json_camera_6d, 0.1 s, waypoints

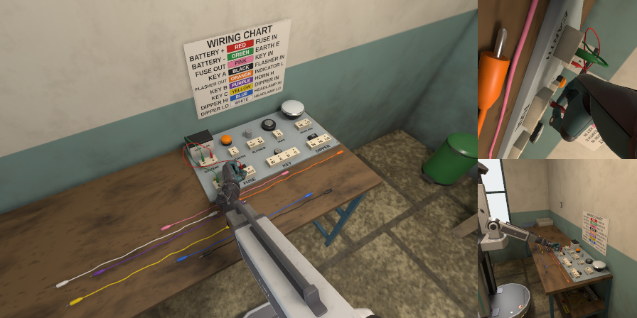R 13 38 996, 66 -35 66, -74 -45 50, 0, tips 17 38 104, 19 56 103, 7 33 71, -8 29 64, -17 30 57. Base. Camera 841, -3 -65 -76
{"arm": {"position": [0.013, 0.038, 0.996], "rotation": [-0.123, 0.820, 0.559, -0.741, -0.451, 0.498], "gripper": 0.000, "thumb": [0.017, 0.038, 0.104], "index": [0.019, 0.056, 0.103], "middle": [0.007, 0.033, 0.071], "ring": [-0.008, 0.029, 0.064], "little": [-0.017, 0.030, 0.057]}, "base": [0.000, 0.000, 0.000]}

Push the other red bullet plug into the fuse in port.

{"arm": {"position": [0.014, 0.044, 1.004], "rotation": [-0.138, 0.816, 0.562, -0.737, -0.464, 0.492], "gripper": 0.000, "thumb": [0.023, 0.065, 0.082], "index": [0.025, 0.035, 0.085], "middle": [0.007, 0.033, 0.069], "ring": [-0.009, 0.029, 0.064], "little": [-0.017, 0.031, 0.057]}, "base": [0.000, 0.000, 0.000]}
